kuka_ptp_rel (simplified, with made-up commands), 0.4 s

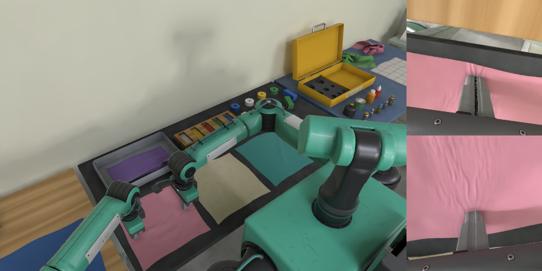R joints 87 4 -94 98 87 -86 5, 468 112 863, 0 0 -100, 100 -2 0, 0. L joints 83 66 -89 123 -96 86 -34, 471 308 863, 0 -1 -100, 100 -1 0, 1. Torso joints 559. Base. Camera -89 434 1748, 61 -44 -65, -59 -81 0

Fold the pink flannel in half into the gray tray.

R: PTP_REL {A1 0.59, A2 0.12, A3 0.63, A4 0.37, A5 0.66, A6 -0.66, A7 0.21}
R: GRIP(40.0)
L: PTP_REL {A1 0.58, A2 0.55, A3 0.67, A4 0.65, A5 0.63, A6 0.41, A7 0.05}
L: GRIP(41.2)
